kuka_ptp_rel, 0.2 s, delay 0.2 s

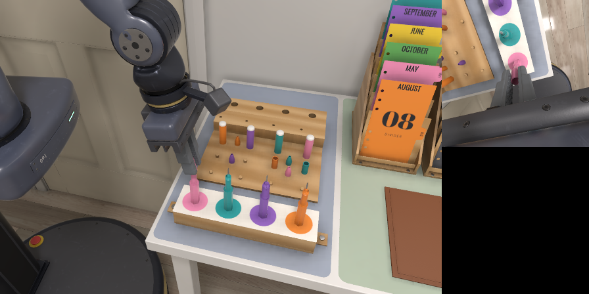R joints 7 33 111 -1 26 3, 443 -47 129, 18 -3 -98, -17 -99 0, 12. Torso joints 545. Base. Camera 535 -436 537, -8 72 -69, 100 10 -2

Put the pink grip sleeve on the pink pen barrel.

PTP_REL {A1 0.05, A2 2.37, A3 -3.02, A4 0.21, A5 4.93, A6 -0.25}
GRIP(9.6)
